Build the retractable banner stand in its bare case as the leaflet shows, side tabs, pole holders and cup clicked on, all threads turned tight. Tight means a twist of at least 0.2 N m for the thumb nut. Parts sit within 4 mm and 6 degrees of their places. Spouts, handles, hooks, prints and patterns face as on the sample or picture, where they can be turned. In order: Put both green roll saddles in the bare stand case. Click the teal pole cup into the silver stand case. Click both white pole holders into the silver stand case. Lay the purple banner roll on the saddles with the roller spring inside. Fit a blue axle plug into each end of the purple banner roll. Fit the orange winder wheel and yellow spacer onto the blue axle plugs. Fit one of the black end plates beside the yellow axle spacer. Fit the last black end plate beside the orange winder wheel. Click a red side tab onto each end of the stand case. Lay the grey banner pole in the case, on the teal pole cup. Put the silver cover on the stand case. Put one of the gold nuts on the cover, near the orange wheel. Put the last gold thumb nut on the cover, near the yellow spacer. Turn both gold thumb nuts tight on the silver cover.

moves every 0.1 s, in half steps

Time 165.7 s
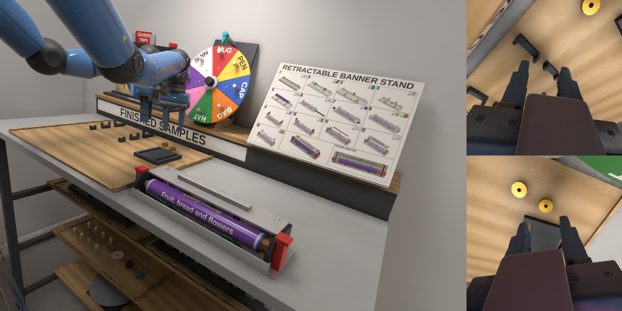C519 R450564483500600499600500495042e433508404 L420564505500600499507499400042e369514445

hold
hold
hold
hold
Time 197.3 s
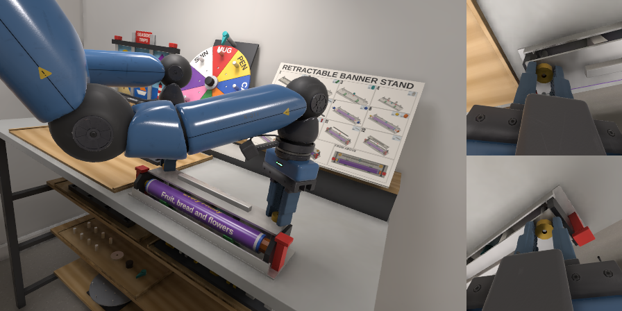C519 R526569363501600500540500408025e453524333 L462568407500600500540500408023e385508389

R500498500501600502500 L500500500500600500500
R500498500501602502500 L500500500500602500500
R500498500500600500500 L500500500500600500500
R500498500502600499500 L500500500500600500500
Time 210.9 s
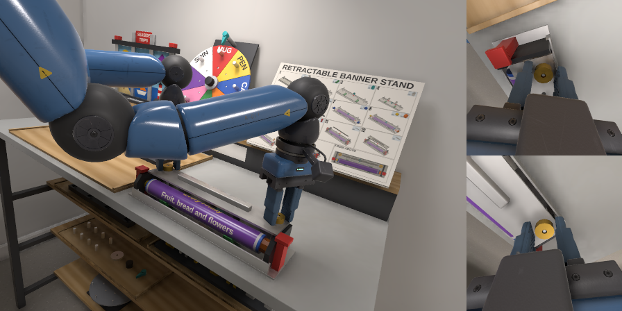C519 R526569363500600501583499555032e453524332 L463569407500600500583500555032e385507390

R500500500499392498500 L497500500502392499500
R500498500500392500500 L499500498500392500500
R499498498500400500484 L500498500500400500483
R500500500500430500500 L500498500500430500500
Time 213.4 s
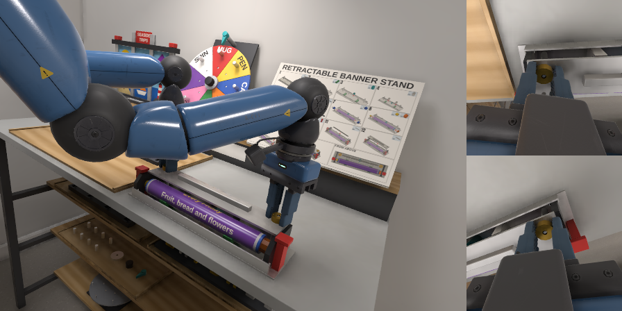C519 R526569363501600501564500423024e453524333 L463569408500600500564500423023e384508389

R499498498500496500490 L499498498500496500500
hold
hold
hold
hold
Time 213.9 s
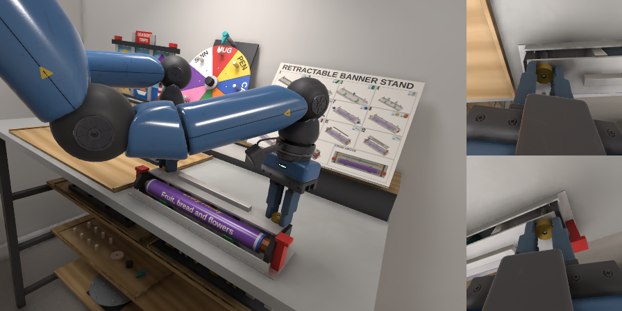C519 R526569363500600501567500426023e453524333 L462569407500600500566500425023e384508389

R500498500500540500500
R500498500500580500500
R499498498500596500500
R499498498500468500490 L499498498500500500500
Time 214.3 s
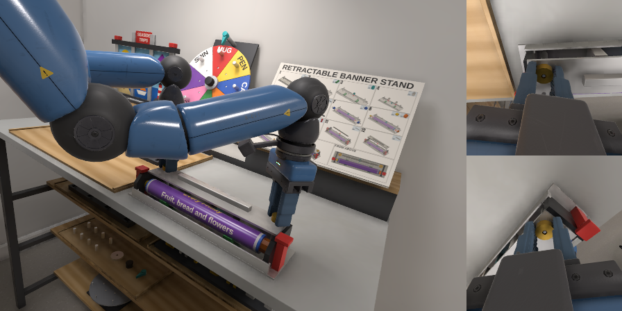C519 R526569363501600500529500404025e453524333 L462569407500600500566500425023e384508389

hold
hold
hold
hold
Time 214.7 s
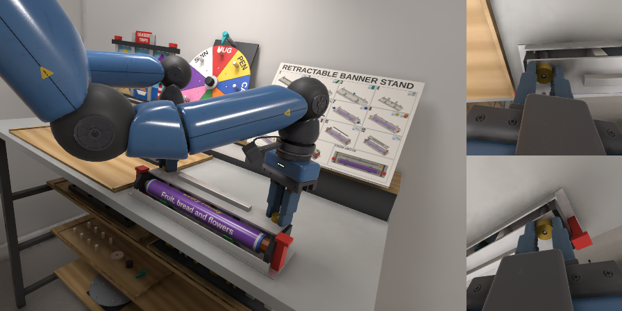C519 R526569363500600500557500418023e453524333 L462569407500600500566500425023e384508389

R499500498500512500500 L499498498500510500500
R499500498500522500500 L499498498500520500500
R500500500500526500500 L500498500500524500500
R500500500500526500500 L500498500500524500500
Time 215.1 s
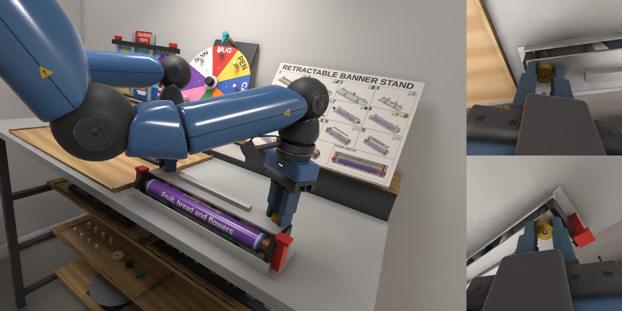C519 R526569363501600500546500411024e453524333 L462569407500600500557500418024e384508389

L500498500500518500500
R500500500500508500500
hold
hold
R499500498500502500511 L499500498500502500511
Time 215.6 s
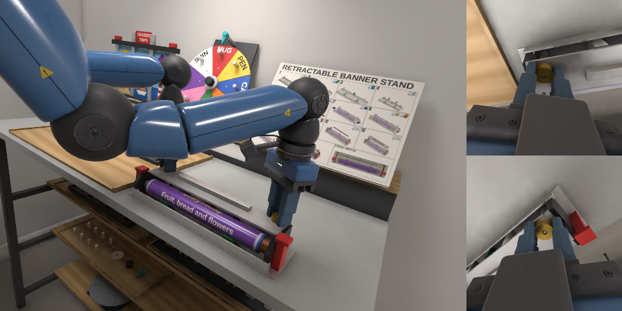C519 R526569363500600500542500409024e453524333 L462569407500600500553500415024e384508389

L499500498500500500500
hold
R499496498 L499496498
R498482497 L496482495
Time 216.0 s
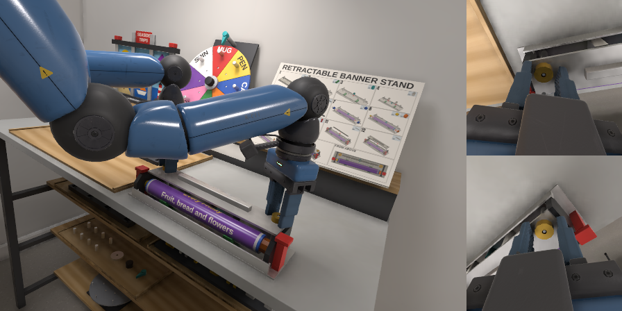C519 R526569363500600500542500409035e453524333 L462569407500600500553500416035e384508389

R494468492500500497500 L493470490
R484466475502500493500 L484468475500500497500
R472470459503500490500 L472472459
R462472443505500486500 L462474443500500497500
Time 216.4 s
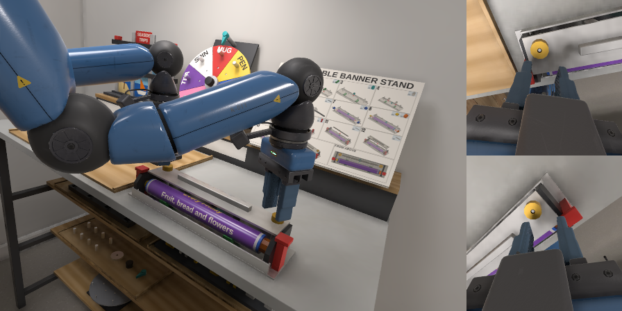C519 R522561356507600502542499409035e448527329 L458561401502600500553499415035e380513386

R455476434505500484500 L457474432500500497500
R455478434502500483500 L455478434500500497500
R461482442502500486500 L461482442500500497500
R473486458503500490500 L472488456500500497500
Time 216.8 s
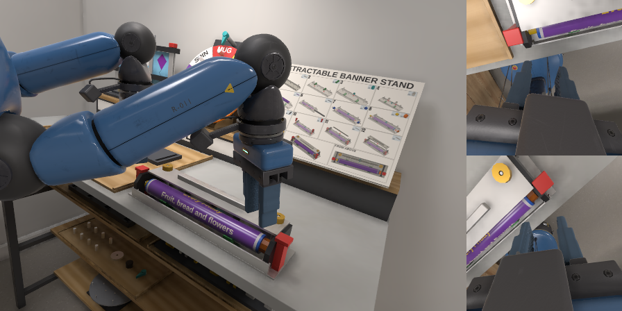C519 R512557343518598505541497409035e434534321 L449557387505600501553498415035e371522380

R482492473502500493500 L482492473499500498500
R492498486 L493496488
hold
L500500500
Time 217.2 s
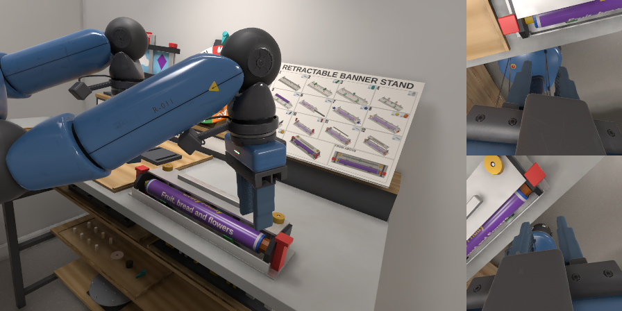C519 R511556340521598506541497409035e430536319 L447556384505600500553498415035e368523378

hold
hold
hold
hold
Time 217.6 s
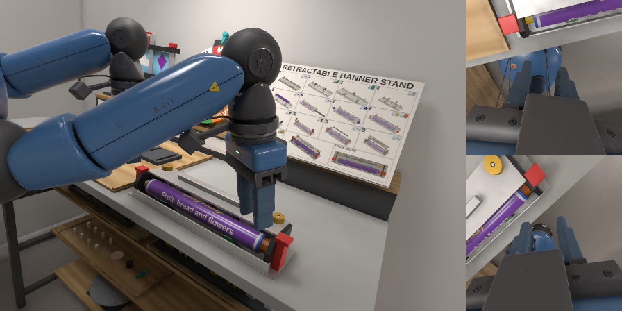C519 R511556340520598506541496409035e430536319 L447556384505600500553498415035e368523378

hold
hold
hold
hold
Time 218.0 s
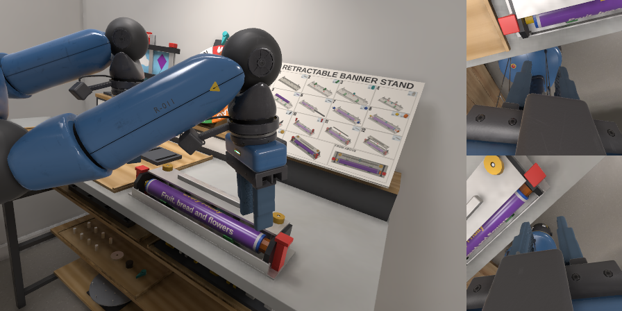C519 R511556340520598505541496409035e430536319 L447556384505600500553498415035e368523378

hold
hold
hold
hold
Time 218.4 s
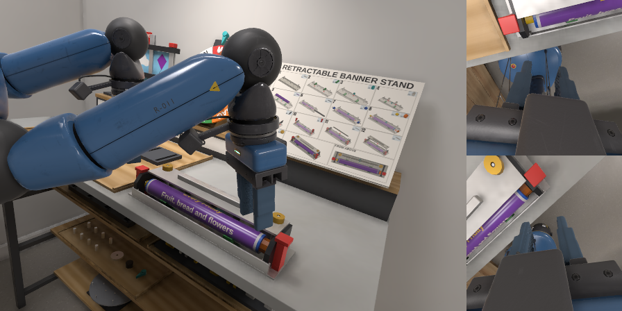C519 R511556340520598505541496409035e430536319 L447556384505600500553498415035e368523378

done
